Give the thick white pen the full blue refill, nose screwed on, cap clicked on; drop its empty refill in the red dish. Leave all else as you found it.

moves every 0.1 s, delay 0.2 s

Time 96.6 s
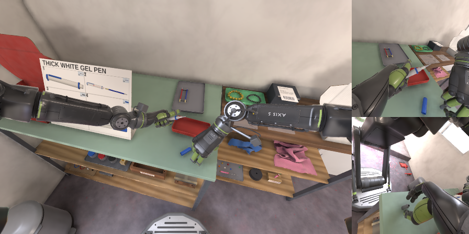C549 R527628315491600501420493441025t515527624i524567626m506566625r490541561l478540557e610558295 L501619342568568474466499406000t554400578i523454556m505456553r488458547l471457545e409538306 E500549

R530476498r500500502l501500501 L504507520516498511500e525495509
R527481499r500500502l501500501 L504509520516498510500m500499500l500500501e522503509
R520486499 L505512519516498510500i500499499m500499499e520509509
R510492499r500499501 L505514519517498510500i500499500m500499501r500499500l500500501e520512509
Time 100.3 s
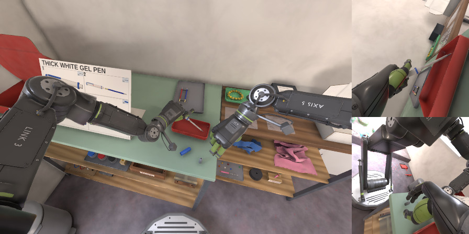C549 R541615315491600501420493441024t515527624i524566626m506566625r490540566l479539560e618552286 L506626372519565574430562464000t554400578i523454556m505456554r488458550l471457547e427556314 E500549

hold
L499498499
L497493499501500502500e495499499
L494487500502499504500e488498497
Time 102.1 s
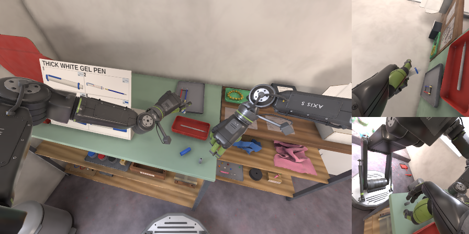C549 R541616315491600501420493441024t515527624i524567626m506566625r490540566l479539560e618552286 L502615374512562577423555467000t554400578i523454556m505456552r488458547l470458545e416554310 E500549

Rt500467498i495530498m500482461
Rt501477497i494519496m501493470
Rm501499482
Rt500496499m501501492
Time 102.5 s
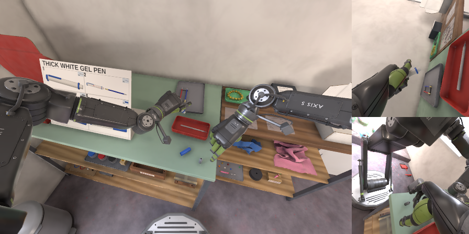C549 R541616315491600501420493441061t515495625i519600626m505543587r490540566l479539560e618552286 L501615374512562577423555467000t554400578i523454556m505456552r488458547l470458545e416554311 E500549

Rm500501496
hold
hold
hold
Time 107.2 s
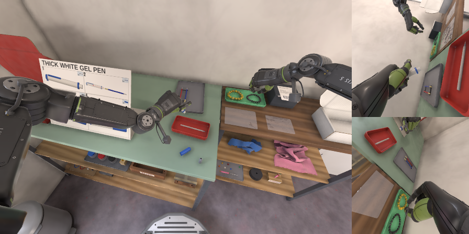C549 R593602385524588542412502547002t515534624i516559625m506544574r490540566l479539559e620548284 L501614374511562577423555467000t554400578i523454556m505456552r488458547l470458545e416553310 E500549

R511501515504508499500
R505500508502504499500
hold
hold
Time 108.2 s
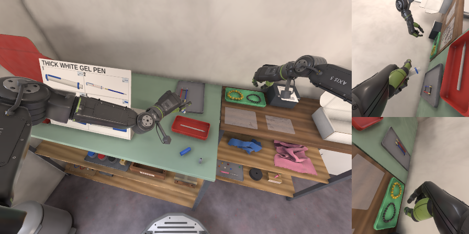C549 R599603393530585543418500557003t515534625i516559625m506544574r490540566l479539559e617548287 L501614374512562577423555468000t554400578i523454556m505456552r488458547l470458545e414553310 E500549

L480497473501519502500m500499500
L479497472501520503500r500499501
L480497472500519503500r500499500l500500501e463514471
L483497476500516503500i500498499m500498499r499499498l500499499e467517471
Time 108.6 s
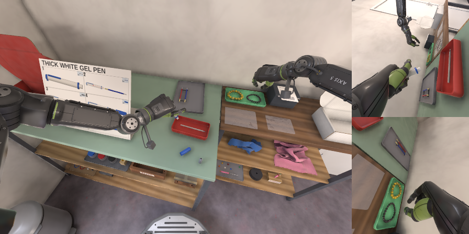C549 R599603393530585543418500557003t515534625i516559625m506544574r490540566l479539559e617549287 L495613363528562573415552488000t554400578i523454556m506456553r488458549l471458546e399553301 E500549

L484498481500513502500r499498497l500499498
L486498483500512502500
L485497479500514502500r500498498
L483496473499517502500l500499499e500463500
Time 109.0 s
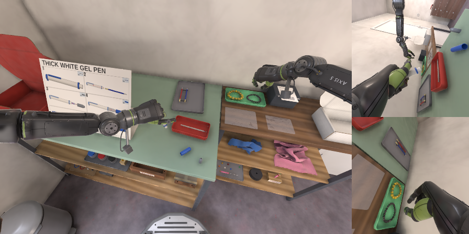C549 R599603393530585543418500557003t515534625i516559625m506544574r490540566l479539559e617549287 L488612354541563566413548508000t554400578i523454556m506456552r487458547l471458545e389555292 E500549

L482498470493515501500e498470496
L483499471487510499500e494481492
R499498498 L489500477484503497500e492494491
L497500486483496497500e494506493
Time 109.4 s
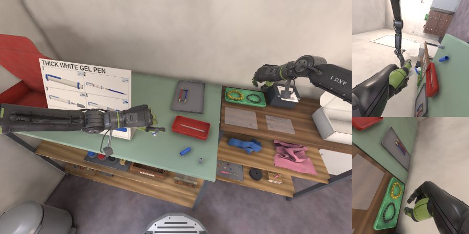C549 R599603393530585543418500557003t515534625i516559625m506544574r490540566l479539559e617548287 L481612343552567553415548523000t554400578i523454556m506456552r487458546l471458545e387543289 E500549

L502502493483491497500e494514493
Re499498501 L503501497484489497500r500499499e494515493
L504500497485488496500
L503501498485488497500
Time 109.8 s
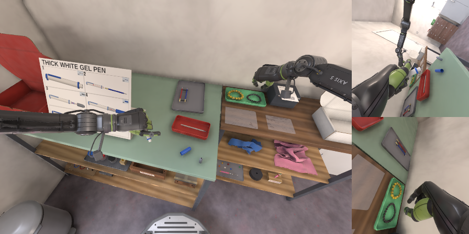C549 R599602393530585543418500557003t515534625i516559625m506544574r490540566l479539559e617548287 L480612337552576539417555504000t554400578i523454556m506456552r487458546l471458545e383547285 E500549

L503502497485488497500
L503501498485488497500
L503502497485489497500
L504501498486489497500
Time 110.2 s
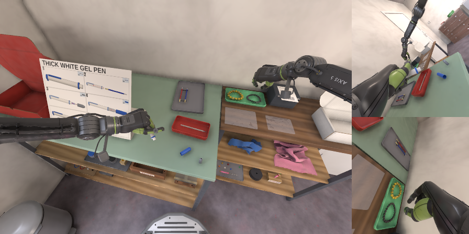C549 R599603393530585543418500557003t515534625i516559625m506544574r490540566l479539559e617548287 L482614336550582530421557476000t554400578i523454556m506456552r488458546l471458545e381553283 E500549

L504502498486488497500
L503502497485488497500
L502502497485488496500e500539484
L502501498486488496500
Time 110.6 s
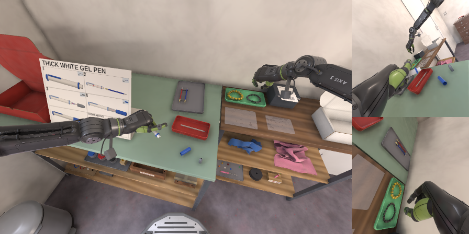C549 R599603393530585543418500557003t515534625i516559625m506544574r490540566l479539559e617548287 L483616335549585519430551451000t554400578i523454556m506456552r488458546l471458545e380566278 E500549

L503502499486488497500
L504501499486488497500
L503502498485488497500
L503502498485488497500
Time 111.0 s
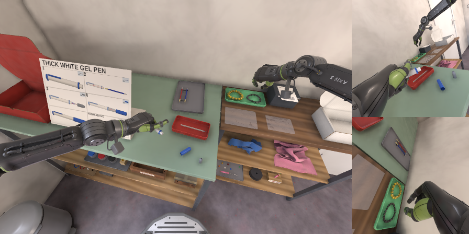C549 R599603393530585543418500557003t515534625i516559625m506544574r490540566l479539559e617548287 L485617334551586509443541429000t554400578i523454556m506456552r488458546l471458545e382578274 E500549

L503502497485488497500
L503502497485488497500
L503502498486489497500
L503503498486489497500
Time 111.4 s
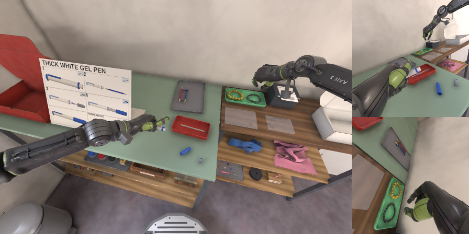C549 R599603393530585543418500557003t515534625i516559625m506544574r490540566l479539559e617548287 L486618333554584499459525412000t554400578i523454556m506456552r488458546l471458545e384583274 E500549

L503503498485488497500
L503502497485488497500
L502502497486489497500
L502502497487490497500
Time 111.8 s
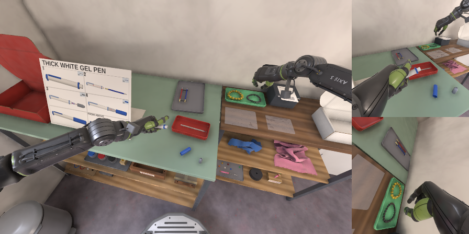C549 R599603393530585543418500557003t515534625i516559625m506544574r490540566l479539559e617548287 L488620332559580490476506403000t554400578i523454556m506456552r488458546l471458545e387586275 E500549

L502502498488491498500
L502502498491493498500
L501500499495496499500
hold
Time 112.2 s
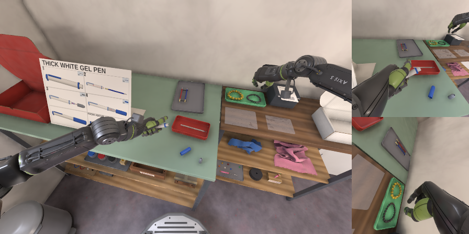C549 R599603393530585543418500557003t515534625i516559625m506544574r490540566l479539559e617548287 L489621331564575484490488401000t554400578i523454556m506456552r488458546l471458545e389589277 E500549

L499499499
hold
hold
hold
B500500502
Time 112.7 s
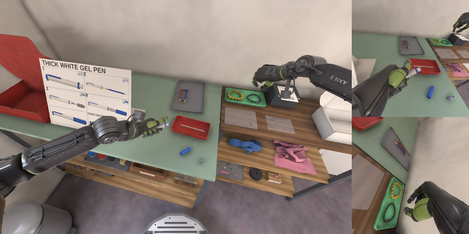C549 R599603393530585543418500557003t515534625i516559625m506544574r490540566l479539559e617548287 L489621331564575483492485401000t554400578i523454556m506456552r488458546l471458545e389589277 E500549

B500500511
B500500526
B500500542
B500500555
B500500564
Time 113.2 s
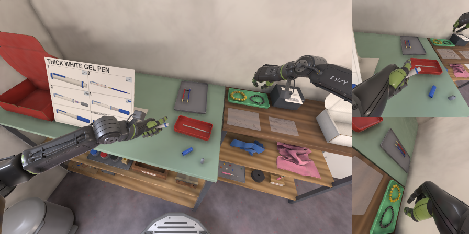C549 R599603393530585543418500557003t515534625i516559625m506544574r490540566l479539559e616548290 L489621331564575483492485401000t554400578i523454556m506456552r488458546l471458545e388589275 E500549

B500500569
B500500570
B500500567
B500500560
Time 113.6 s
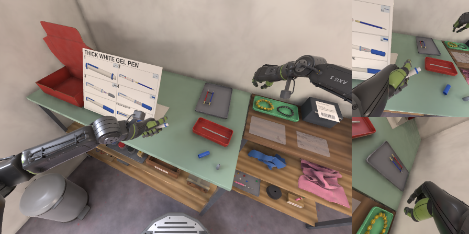C549 R599603393530585543418500557003t515534625i516559625m506544574r490540566l479539559e615548290 L489621331564575483492485401000t554400578i523454556m506456552r488458546l471458545e388589274 E500549

B500500549
B500500535
B500500519
hold
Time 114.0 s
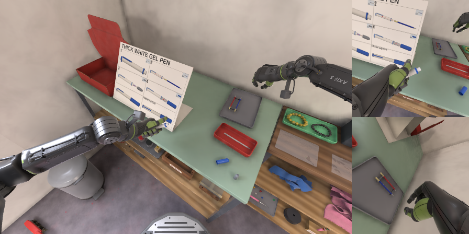C549 R599603393530585543418500557003t515534625i516559625m506544574r490540566l479539559e617548288 L489621331564575483492485401000t554400578i523454556m506456552r488458546l471458545e389589276 E500549

hold
hold
hold
hold
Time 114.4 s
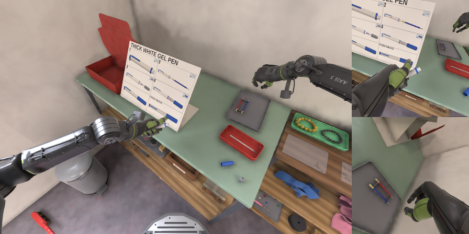C549 R599603393530585543418500557003t515534625i516559625m506544574r490540566l479539559e617548287 L489621331564575483492485401000t554400578i523454556m506456552r488458546l471458545e389589277 E500549

R497513501
R495528504
R494537505500499500500
R494537505501499499500
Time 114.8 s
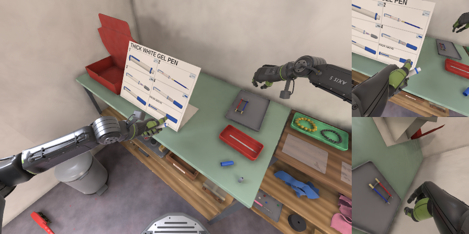C549 R599607394530585543418500557003t515534625i516559625m506544574r490540566l479539559e616551289 L489621331564575483492485401000t554400578i523454556m506456552r488458546l471458545e389589277 E500549

R495532504501499499500
R495523503
R497512501
hold
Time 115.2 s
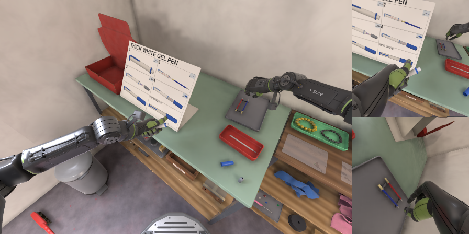C549 R596622397530585544417500556003t515534625i516559625m506544574r490540566l479539559e612559293 L489621331564575483492485401000t554400578i523454556m506456552r488458546l471458545e389589277 E500549

hold
hold
hold
R500498499
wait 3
R499506499500499500500
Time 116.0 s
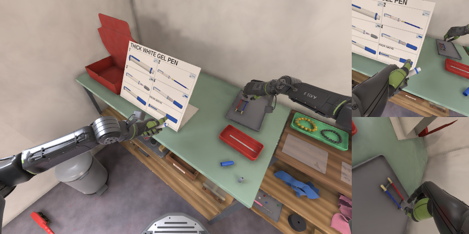C549 R596624397530584544417500556003t515534625i516559625m506544574r490540566l479539559e611559293 L489621331564575483492485401000t554400578i523454556m506456552r488458546l471458545e389589277 E500549

R499514499
R499517498
R499513499501500500500
R499510499
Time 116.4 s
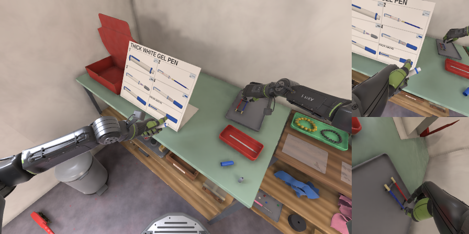C549 R596629397530585544417500555003t515534625i516559625m506544574r490540566l479539559e610563293 L489621331564575483492485401000t554400578i523454556m506456552r488458546l471458545e389589277 E500549

R499509498
R500507499
R500507499
R499504499
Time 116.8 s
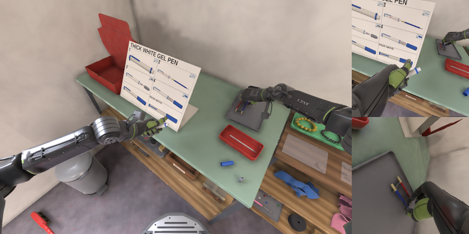C549 R596634397530584545417500555003t515534625i516559625m506544574r490540566l479539559e609566294 L489621331564575483492485401000t554400578i523454556m506456552r488458546l471458545e389589277 E500549

hold
hold
R500500498t500506500i500497501
R500499498
Rt500506500i500495500
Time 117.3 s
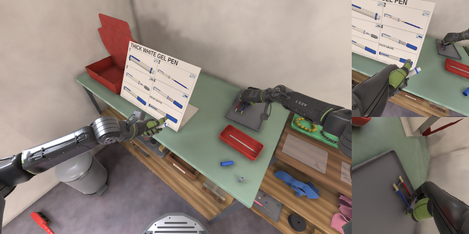C549 R596635398530584545417499555003t515534625i516559625m506544574r490540566l479539559e609567294 L489621331564575483492485401000t554400578i523454556m506456552r488458546l471458545e389589277 E500549

Rt500502499i501494499
Rt500506498i501493498m500500499r500500499l500500499
Rt501508497i501492497m500500497r500500497l500500497
Rt501509497i501492497
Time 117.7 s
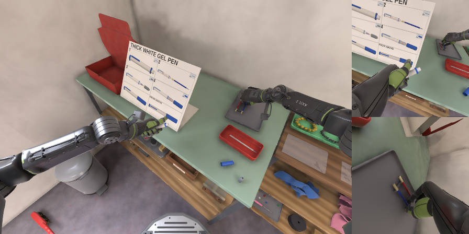C549 R596634397529584545417499555000t515538625i516556626m506544574r490540566l479539559e609567294 L489621331564575483492485401000t554400578i523454556m506456552r488458546l471458545e389589277 E500549

R500499498m500500497r500500497l500500498
R500495498t501508498m500500497r500500497l500500498
R499491499t501507498m500500497l500500498
R499485500t501505498i501494498m500500497r500501498l500501498
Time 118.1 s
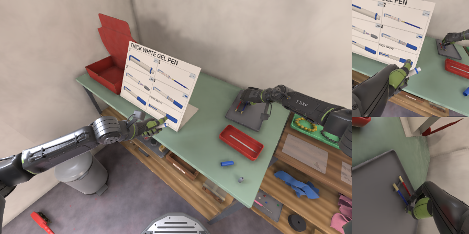C549 R596634397530584545417500555000t515539624i516555626m506544571r490540562l479540556e609566294 L489621331564575483492485401000t554400578i523454556m506456552r488458546l471458545e389589277 E500549

R499482499
R500480499t501505499
R499483499l500500501
R499488499
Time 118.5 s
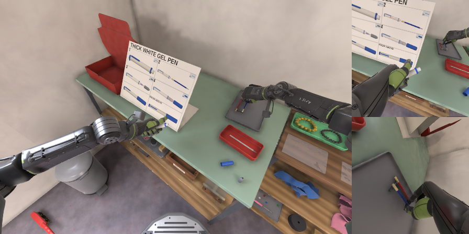C549 R596629397530584545417500555000t515538624i516555626m506544567r490541560l478541554e611562293 L489621331564575483492485401000t554400578i523454556m506456552r488458546l471458545e389589277 E500549

hold
R500498499
hold
R498498498501500500500 L500499499500499500500
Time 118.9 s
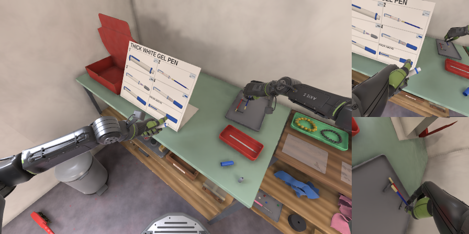C549 R596625397530584545417500555000t515538625i516555626m506544567r490541560l478541555e611560293 L489621331564575483492485401000t554400578i523454556m506456552r488458546l471458545e389589277 E500549

R492494492505498501500 L504499501500495500500
R485490485509495503500 L508499503500490500500
R479486478513493506500 L512499504500486500500
R476484475515493507500 L514500506500484500500
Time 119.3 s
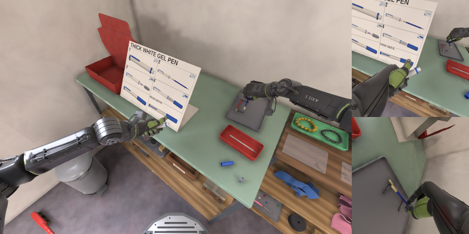C549 R593623394526582552415494552000t515538625i516555626m506544567r490541560l478541555e616560288 L491621332565575488499485401000t554400578i523454556m506456552r488458546l471458545e392591277 E500549

R474483474516492507500 L515500507500483500500i500499500m500499501r500499502l500500501
R473484474517492507500t501507498m500500501 L515499507501482500500
R473484475516494507500t501508497m501500500 L513500506501484500500
R472483476515495506500t501509497i501493498l501500499 L511500505500486500500l500500501
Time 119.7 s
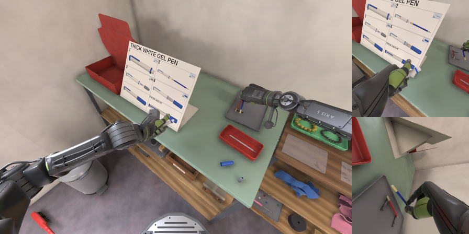C549 R581617384511569571411475539000t515538625i516555626m506544568r490541560l478540555e624565275 L497621336566575504524485404000t554400578i523454556m506456553r488458548l471458546e402600281 E500549

R468483477514497506500m500500498r500501499 L509500504500488500500r500499501
R464483476514500507500t500507498l500500498 L507499503500491500500i500499499m500498499r500499497l500499498
R459482478512504508500t501507498r500501499e499512492 L504499502500494500500e511502505
R456483480509507508500e497505504
